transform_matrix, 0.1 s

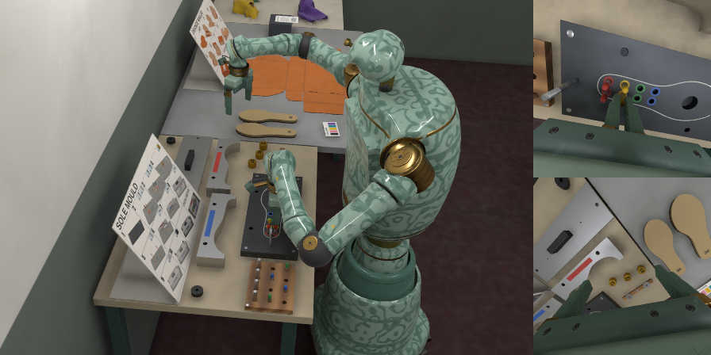R 454 -403 194, 0 0 -100, -63 -77 0, 110. L 382 57 57, 0 0 -100, -21 -98 0, 9. Base. Camera 632 1392 1262, -13 -78 -61, -99 13 4
right matrix: 0.773 -0.634 -0.002 0.454 -0.634 -0.773 -0.002 -0.403 0.000 0.002 -1.000 0.194; gripper: 0.110
left matrix: 0.978 -0.210 0.003 0.382 -0.210 -0.978 0.000 0.057 0.003 -0.001 -1.000 0.057; gripper: 0.009
base: 0.000 0.000 0.000

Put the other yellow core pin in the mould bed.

right matrix: 0.774 -0.634 -0.002 0.455 -0.634 -0.774 -0.002 -0.403 0.000 0.003 -1.000 0.194
left matrix: 0.978 -0.210 0.006 0.382 -0.210 -0.978 0.002 0.057 0.006 -0.003 -1.000 0.050; gripper: 0.000
